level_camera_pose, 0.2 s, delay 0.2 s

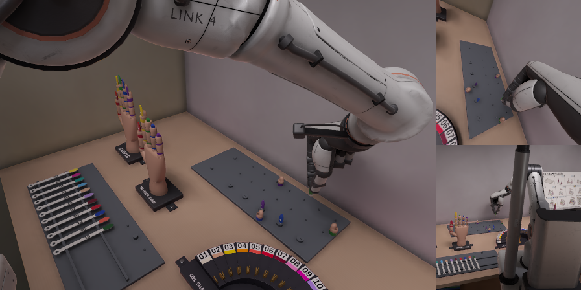R 227 418 499, 1 100 1, 5 -1 100, 0, tips 21 58 176, 23 76 178, 9 64 89, -14 60 80, -31 59 73. Base. Camera 548, 1 54 84, 100 -2 0
R557605375501600501505499600000t500500500i500500500m500500500r500500500l500500500 B500500500

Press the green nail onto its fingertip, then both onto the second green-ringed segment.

R571613364498599515488485598000t502514495i503487495l501500500
